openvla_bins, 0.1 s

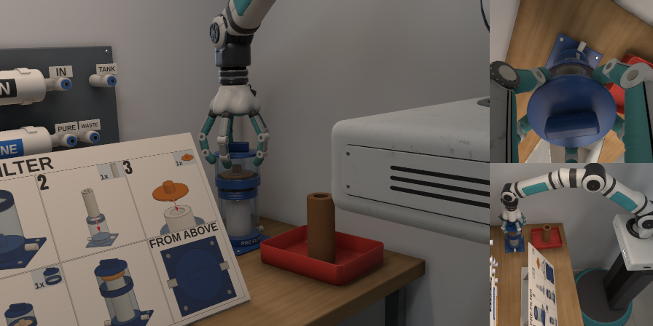R -16 -13 1160, 4 98 20, 27 18 -95, 86, tips 0 -50 146, 49 -16 146, 30 42 146, -30 42 146, -48 -15 146. Camera 403, -4 -98 -20

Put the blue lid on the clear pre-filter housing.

128 129 128 128 128 128 115 128 128 128 128 128 128 128 128 128 128 128 128 128 128 128
